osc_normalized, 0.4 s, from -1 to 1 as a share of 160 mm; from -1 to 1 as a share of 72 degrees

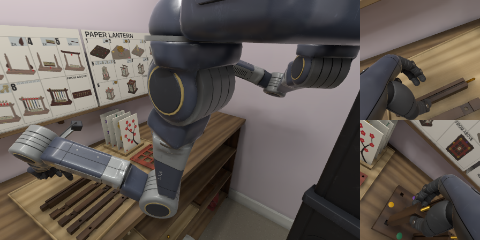R 534 -108 223, 1 0 -100, 92 38 1, 17, tips 15 29 124, 24 60 126, 6 61 125, -10 43 56, -22 42 51. L 451 425 86, 13 -29 -95, -89 -45 2, 33, tips 15 -23 124, 24 -71 125, 7 -71 125, -10 -40 66, -22 -39 60. Base. Camera -128 366 498, 76 -50 -41, -54 -84 3

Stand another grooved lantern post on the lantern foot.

[0.000, 0.000, 0.000, 0.000, 0.000, 0.000, 0.95, 0.000, 0.000, 0.000, 0.000, 0.000, 0.000, 0.000, 0.000, 0.000, 0.000, 0.000, 0.000, 0.000, 0.000, 0.000, -0.015, 0.030, -0.135, 0.009, 0.005, 0.003, 0.32, 0.000, 0.000, 0.000, 0.000, 0.000, 0.000, 0.000, 0.000, 0.000, 0.000, 0.000, 0.000, 0.000, 0.000, 0.000, 0.000, 0.000, 0.000]
